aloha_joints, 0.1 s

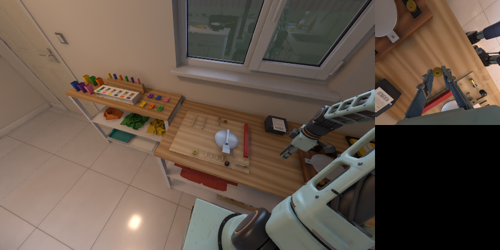R joints 35 35 11 104 -9 42 -88, 470 -217 130, 0 0 -100, -93 36 0, 27. Torso joints 396. Base. Camera -6 161 730, 62 22 -75, 33 -94 0
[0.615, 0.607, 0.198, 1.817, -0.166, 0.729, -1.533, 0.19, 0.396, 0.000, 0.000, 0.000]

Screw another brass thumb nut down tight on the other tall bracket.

[0.734, 0.637, 0.229, 1.744, -0.196, 0.773, -1.745, 0.13, 0.396, 0.000, 0.000, 0.000]
